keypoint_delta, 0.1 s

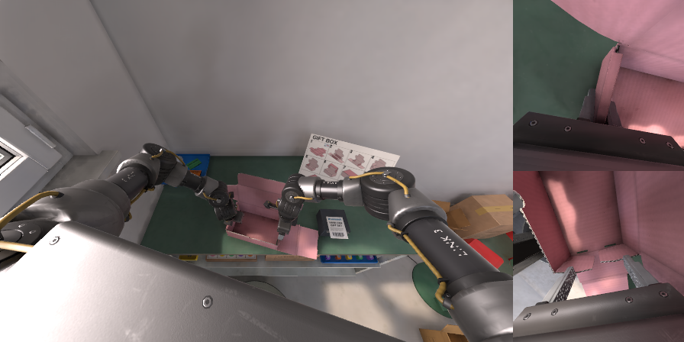R 117 749 288, -1 100 1, 28 0 96, 87. L -110 823 359, 6 97 24, 96 0 -27, 13. Base. Camera 1625, 0 78 63, 100 0 0

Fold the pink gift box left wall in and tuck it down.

R501512500500500494503501503 L500510501490500505515500498 B500500500
